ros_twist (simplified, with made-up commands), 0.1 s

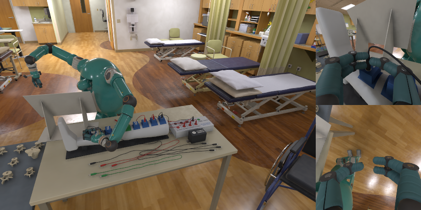R 369 -342 258, -1 2 -100, 0 -100 -2, 19, tips 0 -18 130, 12 17 131, -12 18 130. L 391 373 162, 6 -100 2, -100 -6 -7, 2, tips 0 10 129, 12 -8 130, -12 -10 130. Base. Camera 865 1336 912, -69 -54 -49, -63 78 2

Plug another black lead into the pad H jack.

right_twist: {linear: {x: 0.000, y: 0.000, z: 0.000}, angular: {x: 0.00, y: 0.00, z: 0.00}}
right_gripper: {position: 0.019}
right_thumb: {thumb_x: 0.000, thumb_y: 0.000, thumb_z: 0.000}
right_index: {index_x: 0.000, index_y: 0.000, index_z: 0.000}
right_middle: {middle_x: 0.000, middle_y: 0.000, middle_z: 0.000}
left_twist: {linear: {x: -0.002, y: -0.002, z: -0.023}, angular: {x: 0.00, y: 0.00, z: 0.00}}
left_gripper: {position: 0.000}
left_thumb: {thumb_x: 0.000, thumb_y: 0.000, thumb_z: 0.000}
left_index: {index_x: 0.000, index_y: 0.000, index_z: 0.000}
left_middle: {middle_x: 0.000, middle_y: 0.000, middle_z: 0.000}
cmd_vel: {linear: {x: 0.000, y: 0.000}, angular: {z: 0.00}}
